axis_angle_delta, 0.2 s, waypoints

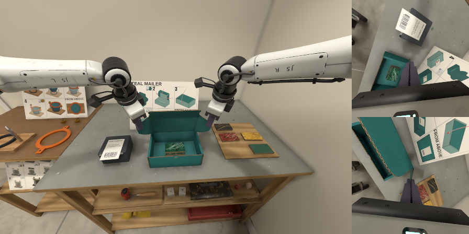R 587 -79 179, 30 6 -95, 89 -39 26, 2. L 527 220 179, 31 6 -95, 66 71 26, 2. Base. Head 8 36. Camera 156 12 514, 80 11 -58, 13 -99 0

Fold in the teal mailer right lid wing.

right position: -1.4 0.9 -0.4; rotation: 0.30 0.08 -0.95 17.9; gripper: 0.0
left position: -0.9 -1.5 -0.4; rotation: -0.31 -0.05 0.95 17.9; gripper: 0.0
base: 0.0 0.0 0.0
